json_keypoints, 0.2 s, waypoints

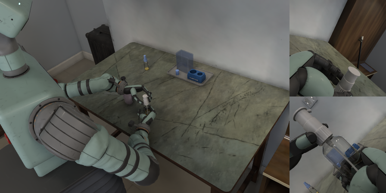R 434 88 90, 28 96 10, 96 -28 3, 0, tips -6 14 97, 17 28 65, 5 25 61. L 420 45 155, -14 -94 -31, -99 14 0, 22, tips 13 -22 104, 18 -55 106, 4 -57 105. Base. Camera -11 -693 887, 39 66 -64, 79 -60 -14
{"right": {"points": [400.6, -26.2, 77.5, 424.3, 91.3, 89.5, 443.4, 85.6, 90.2], "thumb": [-6.3, 13.9, 97.4], "index": [17.0, 28.2, 64.8], "middle": [4.5, 24.6, 60.6]}, "left": {"points": [436.8, 158.5, 192.0, 399.6, 48.5, 155.1, 441.3, 42.4, 155.2], "thumb": [13.2, -21.6, 104.4], "index": [17.5, -55.1, 105.7], "middle": [3.7, -57.4, 104.9]}, "base": [0.0, 0.0, 0.000]}

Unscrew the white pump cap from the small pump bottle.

{"right": {"points": [400.8, -26.2, 77.6, 423.4, 91.6, 89.5, 444.5, 85.4, 90.2], "thumb": [-5.9, 14.3, 97.6], "index": [17.3, 30.6, 58.5], "middle": [4.5, 26.7, 54.1]}, "left": {"points": [436.4, 158.3, 192.1, 402.4, 47.8, 155.3, 438.5, 42.7, 155.3], "thumb": [12.7, -22.6, 104.4], "index": [17.5, -52.3, 105.2], "middle": [3.7, -53.4, 104.9]}, "base": [-0.1, 0.0, 0.000]}
